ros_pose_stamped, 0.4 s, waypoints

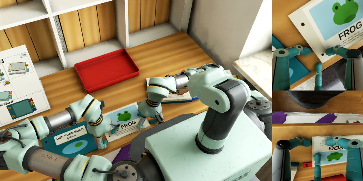R 365 -11 5, 9 17 -98, 47 86 19, 44, tips 0 -27 132, 27 16 132, -27 15 133. L 374 165 4, 0 -19 -98, -3 -98 19, 45, tips 0 31 133, 27 -13 133, -27 -12 132. Base. Camera -170 299 977, 56 -28 -78, -45 -89 0
right_pose: {position: {x: 0.3650, y: -0.0112, z: 0.0051}, orientation: {x: 0.247, y: 0.964, z: 0.093, w: 0.024}}
right_gripper: {position: 0.0441}
right_thumb: {thumb_x: 0.0000, thumb_y: -0.0275, thumb_z: 0.1322}
right_index: {index_x: 0.0274, index_y: 0.0155, index_z: 0.1323}
right_middle: {middle_x: -0.0271, middle_y: 0.0154, middle_z: 0.1327}
left_pose: {position: {x: 0.3736, y: 0.1655, z: 0.0035}, orientation: {x: 0.995, y: -0.015, z: 0.000, w: 0.097}}
left_gripper: {position: 0.0448}
left_thumb: {thumb_x: 0.0000, thumb_y: 0.0310, thumb_z: 0.1325}
left_index: {index_x: 0.0272, index_y: -0.0130, index_z: 0.1328}
left_middle: {middle_x: -0.0275, middle_y: -0.0122, middle_z: 0.1324}
base: {forward: 0.0000, left: 0.0000, turn_left: 0.000}

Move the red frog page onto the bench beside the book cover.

right_pose: {position: {x: 0.3672, y: -0.0132, z: 0.0232}, orientation: {x: 0.231, y: 0.968, z: 0.093, w: 0.022}}
right_gripper: {position: 0.0459}
right_thumb: {thumb_x: 0.0000, thumb_y: -0.0305, thumb_z: 0.1324}
right_index: {index_x: 0.0274, index_y: 0.0156, index_z: 0.1322}
right_middle: {middle_x: -0.0273, middle_y: 0.0160, middle_z: 0.1323}
left_pose: {position: {x: 0.3764, y: 0.1673, z: 0.0212}, orientation: {x: 0.995, y: -0.015, z: 0.001, w: 0.097}}
left_gripper: {position: 0.0456}
left_thumb: {thumb_x: 0.0000, thumb_y: 0.0313, thumb_z: 0.1326}
left_index: {index_x: 0.0272, index_y: -0.0148, index_z: 0.1328}
left_middle: {middle_x: -0.0271, middle_y: -0.0156, middle_z: 0.1325}
base: {forward: 0.0000, left: 0.0001, turn_left: 0.000}
